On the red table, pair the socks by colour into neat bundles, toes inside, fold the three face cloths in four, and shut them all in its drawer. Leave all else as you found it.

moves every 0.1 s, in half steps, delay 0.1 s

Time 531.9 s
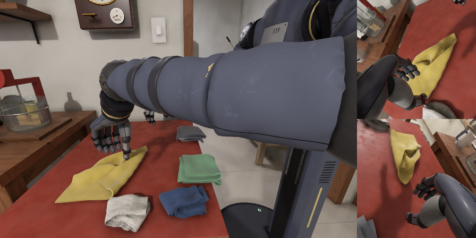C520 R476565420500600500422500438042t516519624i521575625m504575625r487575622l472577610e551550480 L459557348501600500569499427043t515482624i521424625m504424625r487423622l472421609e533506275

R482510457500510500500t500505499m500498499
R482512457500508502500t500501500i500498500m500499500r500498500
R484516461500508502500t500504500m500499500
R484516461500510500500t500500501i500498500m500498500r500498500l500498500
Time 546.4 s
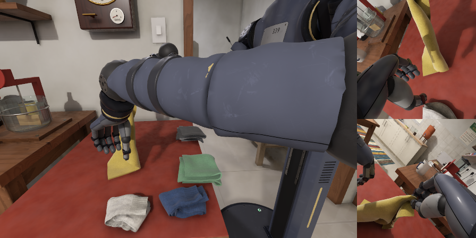C520 R454531392467593485416463461000t517547622i522561627m504551623r488551622l473553610e530544459 L459557348501600500569499427043t515482624i521424625m504424625r487423622l472421609e533506275

hold
hold
hold
hold
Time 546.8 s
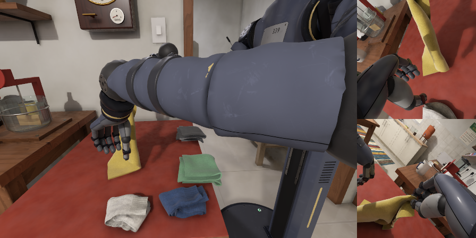C520 R454531392467593485416463461000t517547622i522560627m504551623r488550622l472552610e530544459 L459557348501600500569499427043t515482624i521424625m504424625r487423622l472421609e533506275

hold
hold
hold
hold
hold
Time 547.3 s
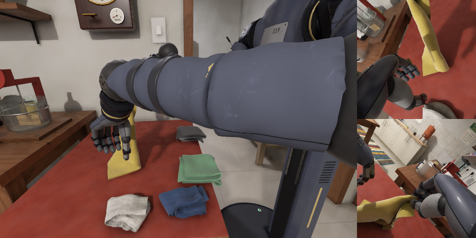C520 R454531392467593485416463461000t517547622i522560627m504551623r488550622l472552610e530544459 L459557348501600500569499427043t515482624i521424625m504424625r487423622l472421609e533506275

R498496502
R494490504500502500500
R488482509500506502500
R485476513500508502500e481480511
R479476517500508500500e479478515
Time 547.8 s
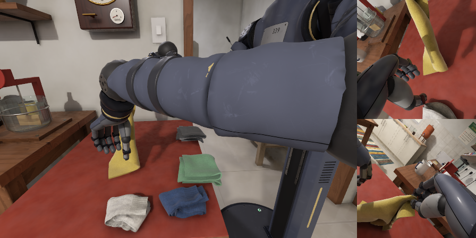C520 R452528394466593485415463463000t517547622i522560627m504551623r488550622l472552610e528542460 L459557348501600500569499427043t515482624i521424625m504424625r487423622l472421609e533506275

R475480521498508500500e484482509
R473488523498508502500
R471490526500508504500
R471494528500508502500
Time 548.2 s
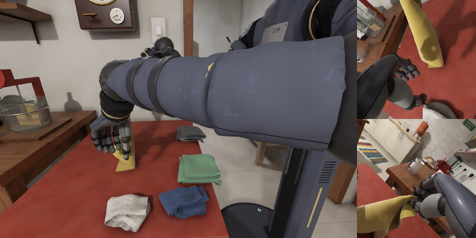C520 R447525398464592487413462468000t517547622i522560626m504551623r488550622l472552610e525539462 L459557348501600500569499427043t515482624i521424625m504424625r487423622l472421609e533506275

R472496530498508502500
R470496534498508502500
R470496534500506502500
R472498532500504502500
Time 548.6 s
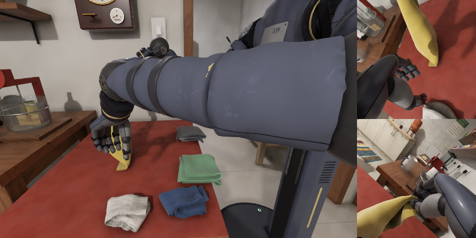C520 R441524405462592488412460473000t517547622i522560626m504551623r488550622l472552610e524537464 L459557348501600500569499427043t515482624i521424625m504424625r487423622l472421609e533506275

R475498527500504504500
R483498521
R489500513500502502500
R494500506
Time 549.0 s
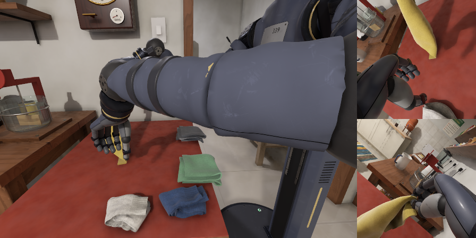C520 R436523410460591490412459475000t517547622i522560626m504551623r488550622l472552610e524537465 L459557348501600500569499427043t515482624i521424625m504424625r487423622l472421609e533506275

hold
hold
hold
hold
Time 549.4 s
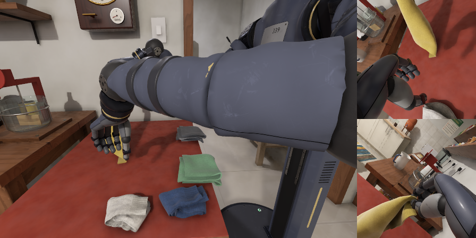C520 R435524411460591490412459475000t517547622i522560626m504551623r488550622l472552610e524537466 L459557348501600500569499427043t515482624i521424625m504424625r487423622l472421609e533506275

hold
hold
hold
hold
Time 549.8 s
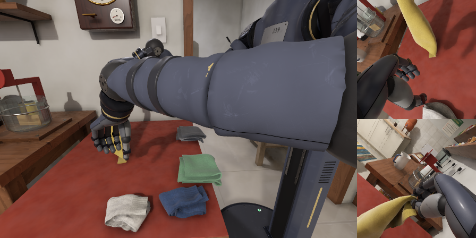C520 R435524411460591490412459475000t517547622i522560626m504551623r488550622l472552610e524537466 L459557348501600500569499427043t515482624i521424625m504424625r487423622l472421609e533506275

hold
hold
hold
hold
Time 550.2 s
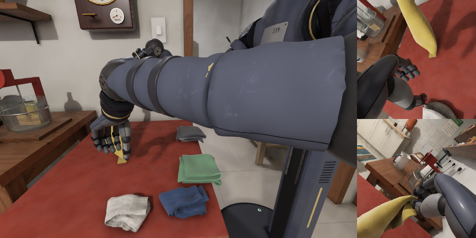C520 R435524411460591490412459475000t517547622i522560626m504551623r488550622l472552610e524537466 L459557348501600500569499427043t515482624i521424625m504424625r487423622l472421609e533506275

hold
hold
hold
hold
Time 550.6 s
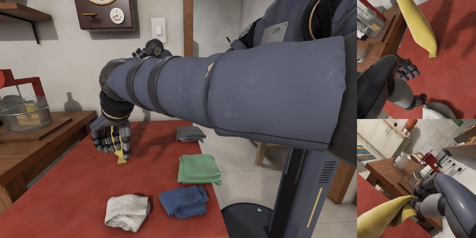C520 R435524411460591490412459475000t517547622i522560626m504550623r488550622l472552610e524537466 L459557348501600500569499427043t515482624i521424625m504424625r487423622l472421609e533506275

hold
hold
hold
R502496500 L502498498502498498500
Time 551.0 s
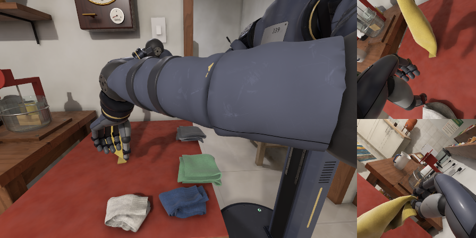C520 R435524411460591490412459475000t517547622i522560626m504550623r488550622l472552610e524537466 L459557348501600500569499427043t515482624i521424625m504424625r487423622l472421609e533506275

R502492498 L502496494506498496500t500501500i500499500m500499500r500499500
R502488496498498500500 L501494488512494491500
R504484494498496500500 L503494486515492487500i500499500l500499500
R504478492500494502500 L503492484521490485500
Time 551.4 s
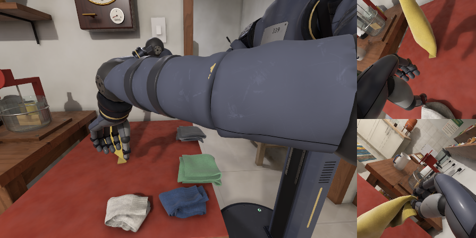C520 R436522410460591489412459475000t517547622i522560626m504550623r488550622l472552610e523536465 L460556346505600506571500429044t515483624i521424625m504423625r487423622l472421609e534506274

R506474492500494504500 L503492482523488483500
R506474492498494502500 L505492480525488483500
R507474490498494502500 L505492480525488483500t500501500i500499500m500499500r500499500l500499500
R507474490498494502500 L503494482525488483500
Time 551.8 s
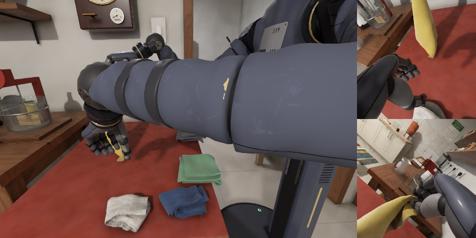C520 R437517408459590486414457471000t517547622i522560626m504550623r488550622l472552610e522534465 L461555343516596523577503436045t515483624i521423625m504423625r487423622l472421609e538507272

R507474490500494502500 L503494484525488483500
R507474490500494502500 L505496484525490483500
R509472487498494504500 L505498484525490483500t500501500
R509472485498494504500 L505498486525490485500
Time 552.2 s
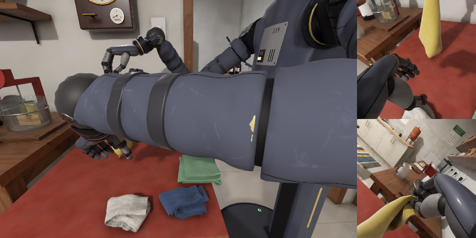C520 R438511406458589484417455468000t517547622i522560626m504550623r488550622l472552610e520532465 L462553340526587542582503443046t515484624i521422625m504422625r487422622l472420609e540510271

R509472485498494502500 L503500486525488485500i500499500m500499500r500499500l500499500
R509474487498494502500 L503502488527488484500
R509474487498492502500 L503504488527490484500e512512497
R511474485498492502500 L505504490527490484500
